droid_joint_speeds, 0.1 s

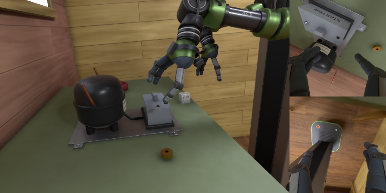R joints 2 -45 126 38 -94 72, 160 -156 911, 0 0 -100, 26 -97 0, 126, tips 0 -75 146, 12 74 147, -12 74 147. L joints -7 -15 119 -31 -89 -61, 469 215 986, 54 -17 -83, -18 94 -30, 87, tips 0 53 145, 12 -51 146, -12 -51 147. Torso joints 772. Base. Camera 564 766 1154, -8 -94 -32, -99 11 -8

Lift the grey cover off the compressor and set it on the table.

[0.00, 0.00, 0.00, 0.00, 0.00, 0.00, 0.00, 0.000, 0.000, 0.000, 0.000, 0.000, 0.000, 0.000, 0.000, 0.000, -0.36, 0.28, -0.22, -0.43, -0.04, -1.28, 0.30, 0.000, 0.000, 0.000, 0.000, 0.000, 0.000, 0.000, 0.000, 0.000, 0.000, 0.000, 0.000, 0.00]
